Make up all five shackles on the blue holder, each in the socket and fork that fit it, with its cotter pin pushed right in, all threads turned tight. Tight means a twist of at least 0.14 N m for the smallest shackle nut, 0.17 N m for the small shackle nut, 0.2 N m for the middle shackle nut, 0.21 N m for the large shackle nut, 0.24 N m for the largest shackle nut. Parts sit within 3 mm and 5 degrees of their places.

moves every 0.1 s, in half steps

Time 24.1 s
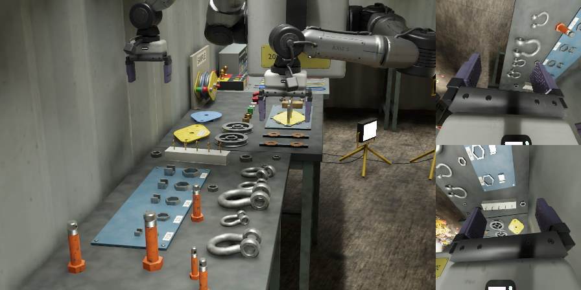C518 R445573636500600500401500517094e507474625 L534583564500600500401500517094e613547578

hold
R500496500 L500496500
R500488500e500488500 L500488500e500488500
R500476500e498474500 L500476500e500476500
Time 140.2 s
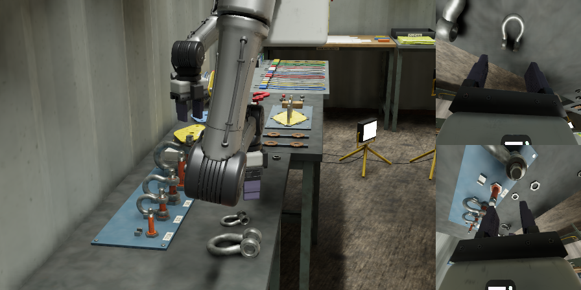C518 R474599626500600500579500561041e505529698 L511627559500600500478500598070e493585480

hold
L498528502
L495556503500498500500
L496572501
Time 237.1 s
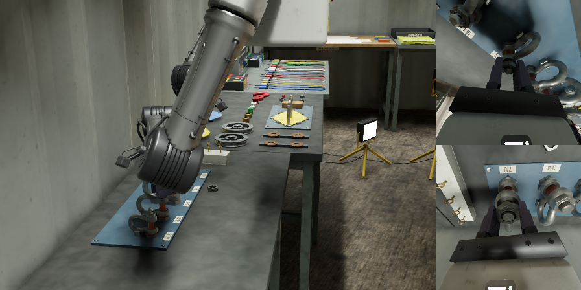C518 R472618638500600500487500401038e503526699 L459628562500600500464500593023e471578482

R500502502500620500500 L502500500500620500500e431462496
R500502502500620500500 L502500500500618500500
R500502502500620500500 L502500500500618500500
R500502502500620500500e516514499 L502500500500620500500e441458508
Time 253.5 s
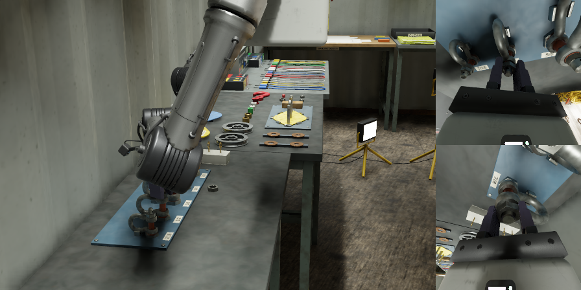C518 R472619638500600500406500467038e509532698 L459629562499600501566500575023e471578482

R500502502500620500500 L502500500498620500500
R500502502502620500500 L500500498500620498500
R500502502502620500500e517514497 L500500498500618498500
R502502502502618500500 L502500500500618500500
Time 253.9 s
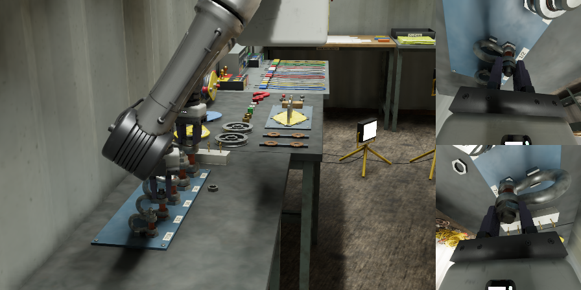C518 R472619638500600500414500551038e514536698 L459630562500600501600500498023e458570481

R502502502500618500500 L502500500498620500500
R502502502500620500500 L502500500498620500500e441454519
R500502502502620500500 L502500500498618500500
R500502500502620500500 L502500500500618500500
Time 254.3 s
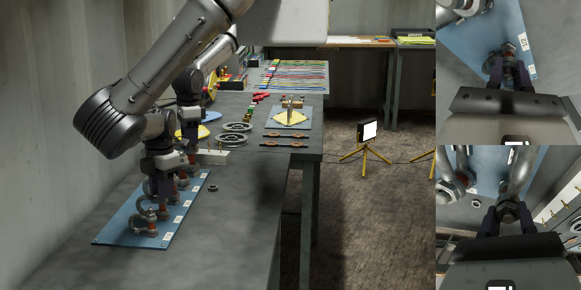C518 R472619638500600500483500599038e518539697 L459630562500600500563500422023e446560485

R502502500500620500500e517516495 L502500500500620500500
R502500502500620500500 L500500500498620500500
R500500502500620500500 L500500500498620500500
R500502500500620500500 L500500500500620500500
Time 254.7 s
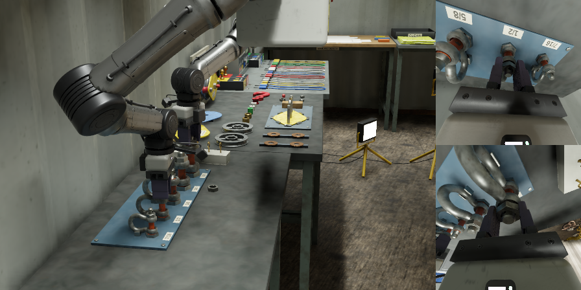C518 R472619638500600499565501576038e523543695 L459630562500600500480500402023e437551491

R500502500500620500500 L500498500500620500500
R500500500500620500500e521520488 L500498500498618500500
R500500500500616500500 L500498500498616500500
R500500500500602500500 L500498500498602500500
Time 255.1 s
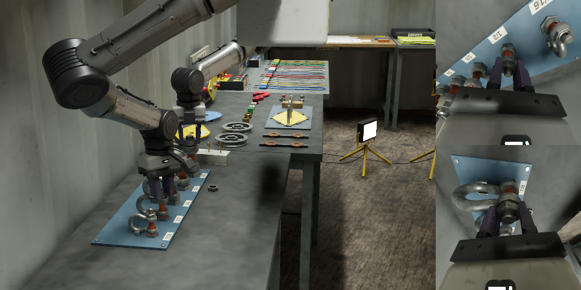C518 R472619638500600500600500500038e527548693 L459630562500600500413500451023e430541499

R500500500500582500513 L500498500500582500511
R500500500500548500500 L502498500500546500500
L502498500500516500500
hold
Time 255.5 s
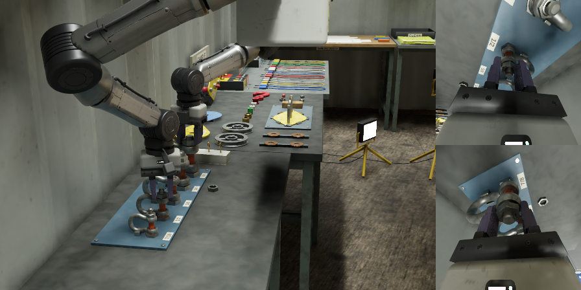C518 R472619638500600500592500461048e530550691 L459630562499600500401499488033e427536504

hold
hold
hold
hold
R500500500500464500500e488488508 L500498500500466500500
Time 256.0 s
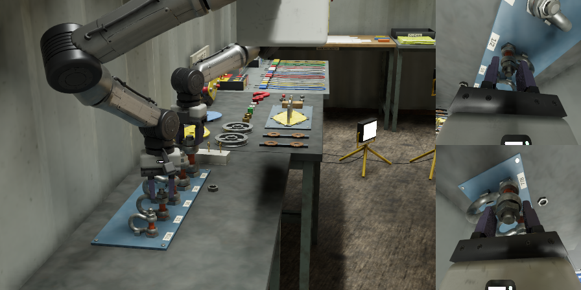C518 R472619638500600500593500464051e530550691 L459630562499600500401499486034e427536504

R500500500500426500500 L500498500500428500500
R500500502500398500500 L500498500500402500500
R502500500500388500500 L500498500500392500500
R500500500500382500500 L500500500500386500500
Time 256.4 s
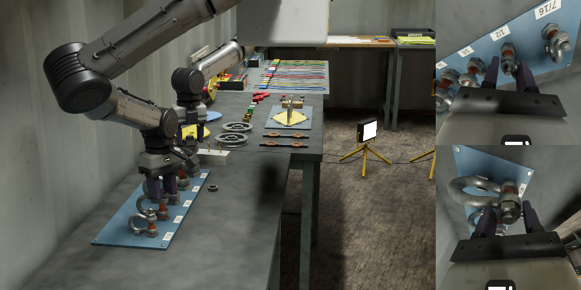C518 R472619638500600500593500537051e526546693 L459629562500600500436500424034e432543496

R500500500500380500500e473476511 L500500500500386500500
R500500500500380500500 L500500500500386500500
R500500500500380500500 L500500502500384500500
R500500498500382500500 L500502500500384500500
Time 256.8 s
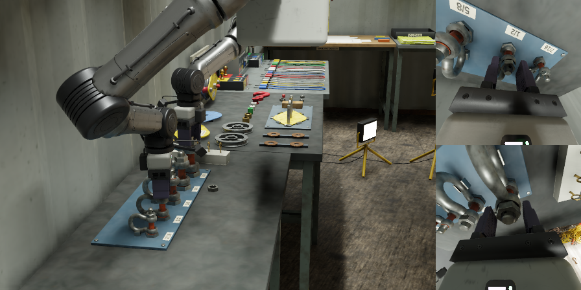C518 R472619638500600500531500595051e521542696 L459629562500600500514499401034e439554489

R500500500500382500500 L500500500500384500500e540542475
R500500500500380500500 L500500500500384500500
R500500502500380500500e474478507 L500500500500384500500
R500500500500380500500 L502500498500384500500
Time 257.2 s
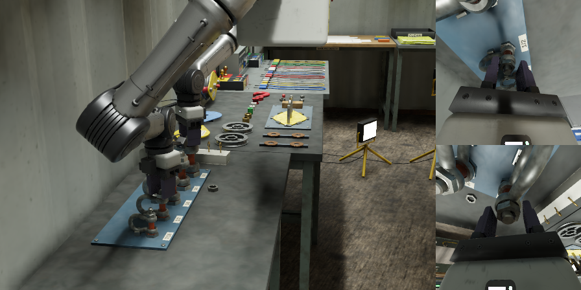C518 R472619638500600500456500590051e517538697 L459629562501600500577499437034e449563484

R500500500500380500500 L500498500500384502500
R502500498500382498500 L500500502500386502500
R500500500500380500500 L500500502500386500500
R498500500500380500500 L500500502500384500500
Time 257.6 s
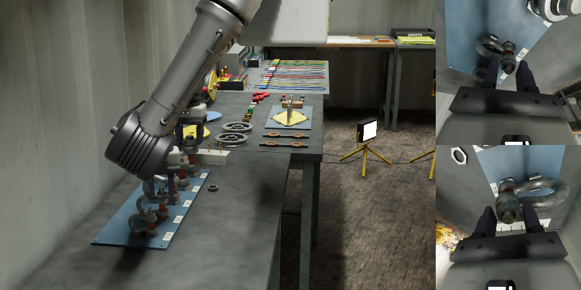C518 R472619638500600500401500514051e512534698 L459629562501600500597499526034e460571481

R500500500500380500500 L502500500500384500500e557534499
R500500500500380500500 L502500500500384500500
R500500502500382500500e473478503 L498500500500386502500
R500500500500382500500 L500500500500386500500
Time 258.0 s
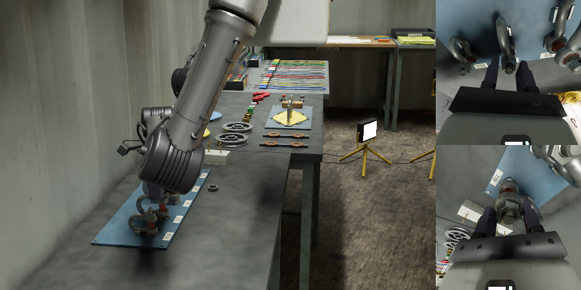C518 R472620638500600500426500433051e507531698 L459629562500600500544500590034e473579482

R500498500500380500500 L500500500500384500500
R500500500500380500500 L500500500500384500500
R500500500500380500500 L502502500500388502500e570524525
R500500500500380500500 L500502500500402502500
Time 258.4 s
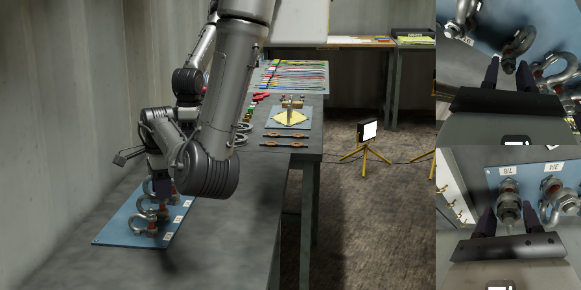C518 R472619638500600500504500400051e502527698 L459629562500600500464500593034e489585486

R498500500500382500500 L500502500500424500500
R500500500500382500500e466474495 L500502500500456500500
R500500500500384500500
R498498500500398500500
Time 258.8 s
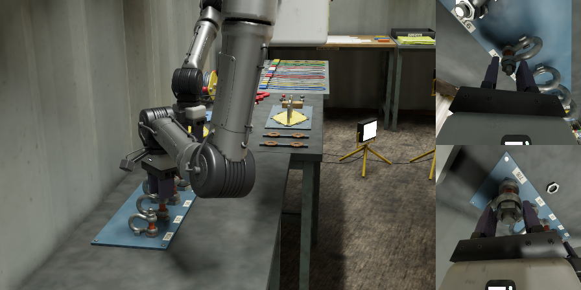C518 R472620638500600501578501437051e495522697 L459629562500600500440500580034e496587490

R500500500500418500460 L502500500500500500466
R500500500498452500460
R500500500500484498460
hold
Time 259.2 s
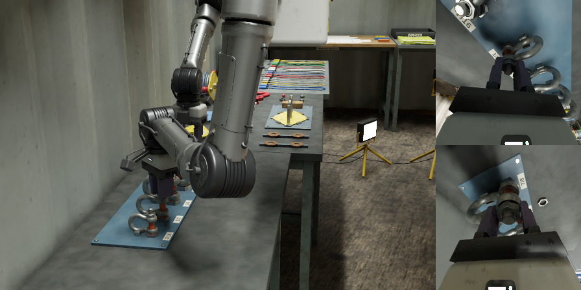C518 R472619638500600500593500462039e492519696 L459629562500600500439500580024e496587490

R500500500500500500460
R500500500500500500490
R500500500500500500490
R500500500500500500490
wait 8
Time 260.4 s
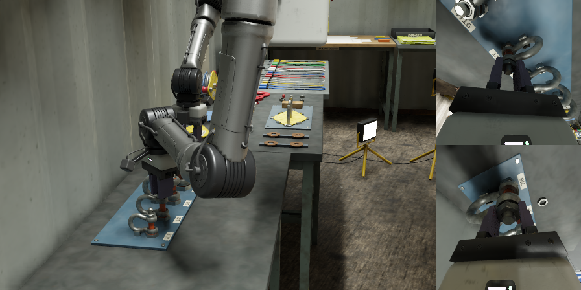C518 R472619638500600500593500462038e492519696 L459629562500600500440500580023e496587490

R500500500500536500500 L500500500500538500500
R500500500500572500500 L500500500500578500500e444486474
R500500500500598500500 L498500500500604500500
R500500500500608500500 L500500500500614500500
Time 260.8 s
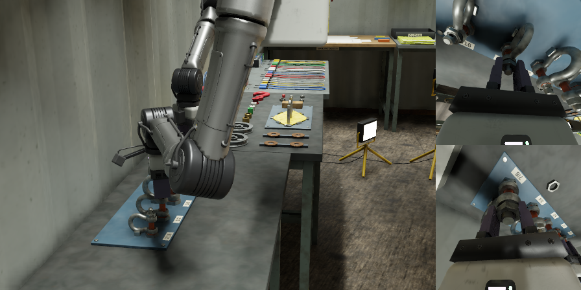C518 R472619638500600500560500420038e496522697 L459629562500600500493500600023e487584485

R500500500500614500500 L500500500500620500500
R500500500500616500500 L500500500500622500500e420464482
R500500502500616500500 L500500500500620500500
R500500502500616500500 L500500500500620500500
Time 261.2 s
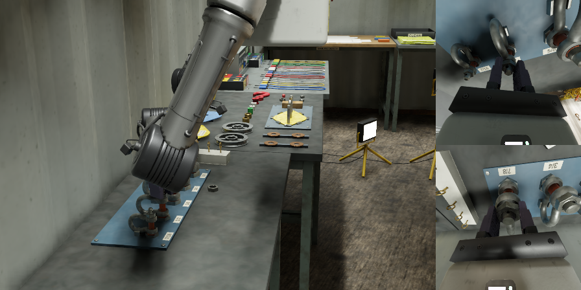C518 R472620638501600500480500402038e503527698 L459629562500600500572499569023e471577482

R500500502502616500500 L500500500500622500500
R500500502502616500500 L500500500500622500500
R500500502502616500500e518514500 L500500500500620500500
R500500502502616500500 L502500500500622500500
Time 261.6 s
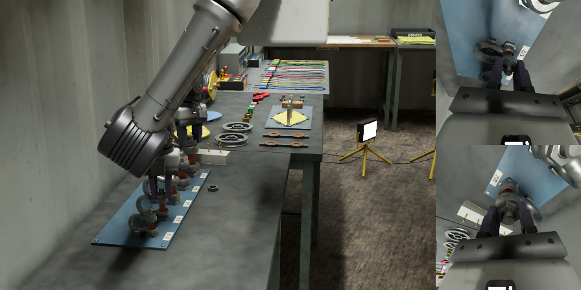C518 R472620638500600500413500450038e508531698 L459629562500600500599500487023e458569482

R500500502502616500500 L502500500500622500500e438454516
R500500502502616500500 L502500500500622500500
R500500502502616500500 L502500500500620500500
R502500502502616500500 L502500500500622500500
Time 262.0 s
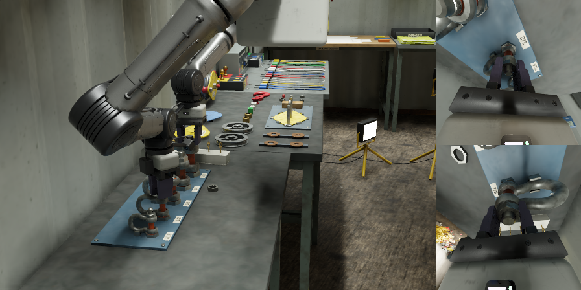C518 R472620638500600500405500532038e512535698 L459629562500600500552500415023e446560485

R502500502500616500500e517512497 L502500500498622500500
R502500502500616500500 L502500500498622500500
R502500502500616500500 L502500500500622500500
R502500502500616500500 L502500500500622500500
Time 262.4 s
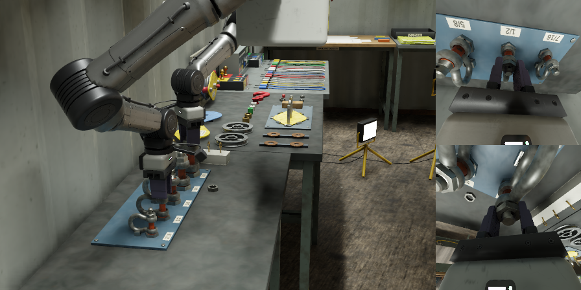C518 R472620638500600499461500592038e517538697 L459630562500600500467500406023e436550491

R502500500500616500500 L502500500500620500500
R502500500500616500500 L502500500500622500500
R502500500500616500500e516516493 L502500500500622500500
R502500500500616500500 L502500500500618500500
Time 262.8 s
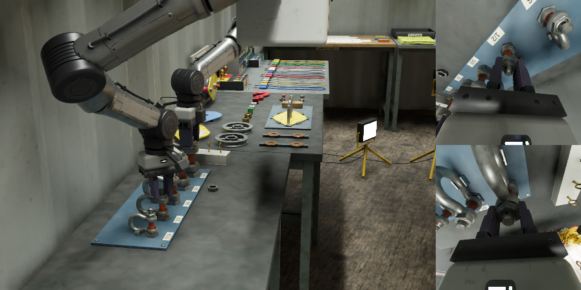C518 R472620638500600500533500594038e521542696 L459630562500600500410500456023e429539500

R500500500500616500500 L502500500498604500500
R500500500500616500500 L502498500500584502500
R500500500500616500500 L502498498500548500500
R500500500500616500500e520518490 L500498498500518500500
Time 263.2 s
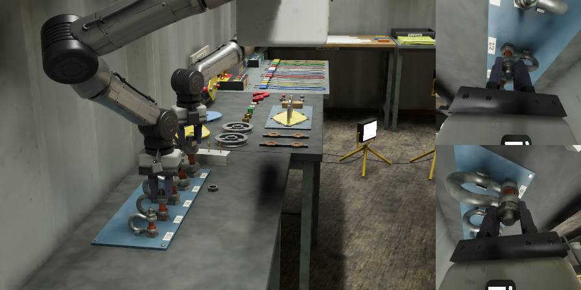C518 R472620638500600500596500527038e526547693 L459630562500600500401500514024e426532508

R500500500500614500500
R500500500500612500500
R500500500500598500500
R500500500500578500500e529528479
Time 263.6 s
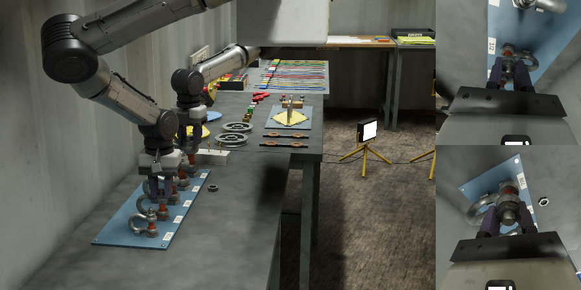C518 R472620638500600500589500454038e530551691 L459630562500600500401500515024e426532508

R500500500500546500500
hold
hold
hold
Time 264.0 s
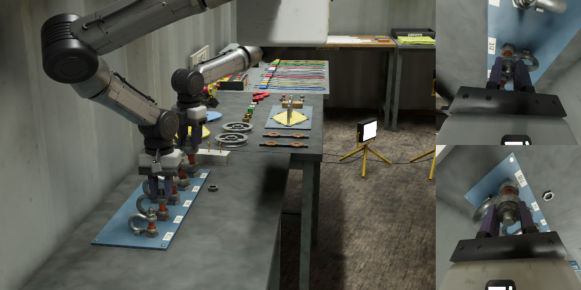C518 R472620638500600500583500444038e533553689 L459630562500600500401500515024e426532508

L502498500500488500500
L502498500500478500500
L502498500500482500500
R500500500500504500517 L500498500500492500515
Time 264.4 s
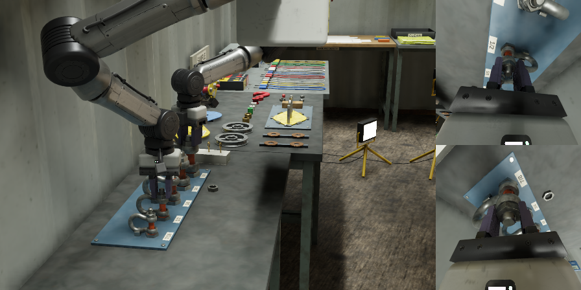C518 R472620638500600500583500444038e533553689 L459630562499600500400499506023e426533507

hold
hold
hold
L500500502
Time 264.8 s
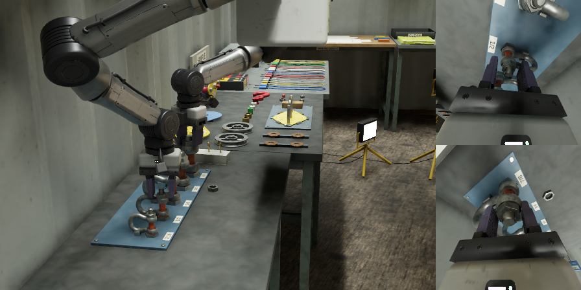C518 R472620638500600500582500443050e533553689 L459629562499600500400499505039e426533506

hold
hold
hold
R498498502500496500500 L500498500500496500500
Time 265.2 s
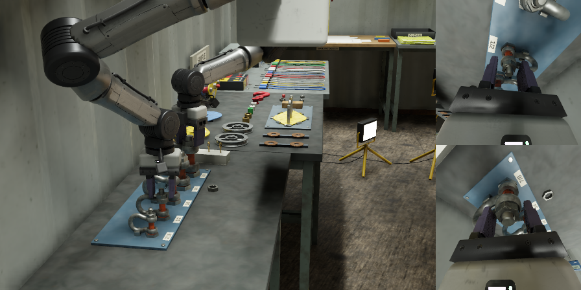C518 R472620638500600500582500443054e533553689 L459630562499600500400499504039e426533507

R498488502500474500500 L500488500500474500500
R498474500500448500500 L500474500500448500500
R500454500500432500500 L500458500500432500500
R503442496500426500500 L497450493500424500500
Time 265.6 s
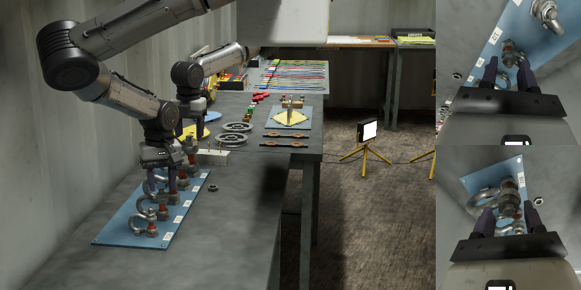C518 R472615638500600500596500471055e531550692 L459624562499600500404499473039e427534502

R515458478500424500500 L491456465500414500500
R528486455500422500500 L483470431500406498500
R542518433500410500500 L478482406500396498500
R548538424500394500500e480530478 L475486401500390500500
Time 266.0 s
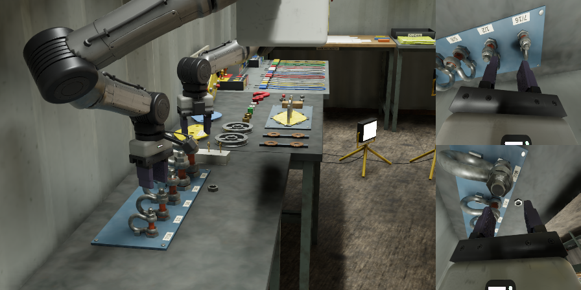C518 R479612628500600500592500540055e528549692 L455617548500600500451500413039e429535481

R553550421500388500500e477534473 L476488399498386500500
R550554426500392500500 L476488399500386500500
R541564441500414498500 L476488397500386500500
R527574459500440498500 L478488399500386500500
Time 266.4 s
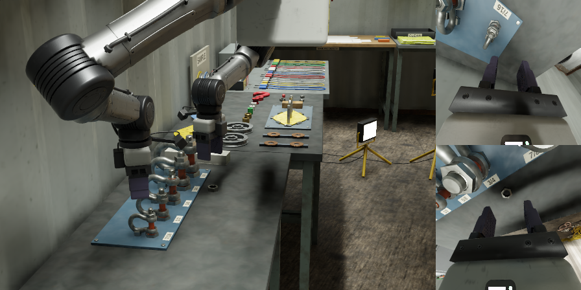C518 R488625614500600500544500590055e524557685 L450614526501600500532500405039e440535454

R513568478500468500500 L475488401498386500500
R506552493 L475488401498386500500e564472409
R502528500 L475488401500386500500e564466417
L476488399500386500500e565462423
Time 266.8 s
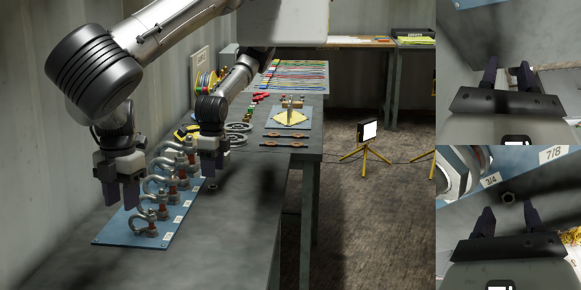C518 R489634612500600500536500593055e523561681 L445611507501600500588499452039e454530434

L476488399500388500500e565460432
L475488403500390500500e561460441
R500500500 L477488412500400500500e552462454
L482490427498416500500
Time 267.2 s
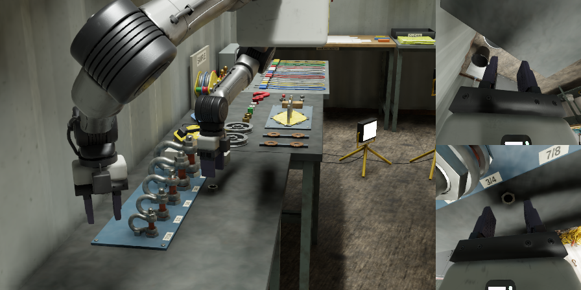C518 R489634612500600500536500593055e523561681 L440609485500600501593499536039e467522422

L488494449498442500500
L492496470500466500500
L497498487500484500500
hold
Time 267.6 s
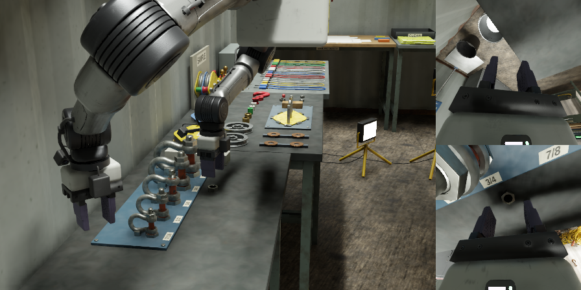C518 R489634612500600500536500593055e524561681 L438608479501600500583499556039e471518418

hold
hold
hold
R500522500
R500544502
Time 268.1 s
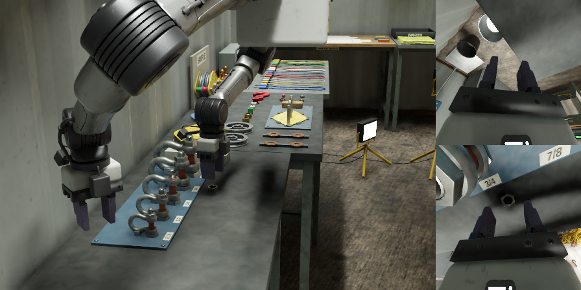C518 R489637612500600500536500593055e524562681 L438608479501600500583499556039e471518418

R500550500
R500544500e494510489
R500534502e494506491
R500524502
